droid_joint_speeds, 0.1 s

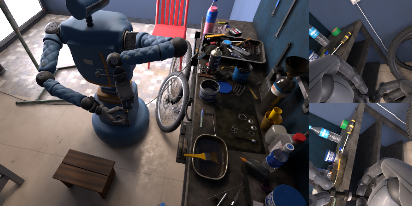R joints 83 -5 -91 71 -84 9 -92, 504 310 84, -42 90 4, 81 40 -44, 0, tips 17 36 107, 24 52 109, 6 45 63, -14 43 56. L joints 138 58 -112 129 74 -96 105, 506 304 154, 1 0 -100, -78 -63 -1, 2, tips 18 -40 122, 24 -57 123, 6 -58 123, -14 -43 57. Torso joints 213. Camera 1057 563 876, -63 -13 -76, -20 98 0

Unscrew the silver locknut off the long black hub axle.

[0.00, 0.00, 0.00, 0.00, 0.00, 0.00, 0.00, 1.00, 0.000, 0.000, 0.000, 0.000, 0.000, 0.000, 0.000, 0.000, 0.000, 0.000, 0.000, 0.000, 0.00, 0.00, 0.00, 0.00, 0.00, 0.00, 0.00, 1.00, -0.002, -0.013, -0.004, 0.000, 0.000, 0.000, 0.000, 0.000, 0.000, -0.002, 0.003, 0.017, 0.000]
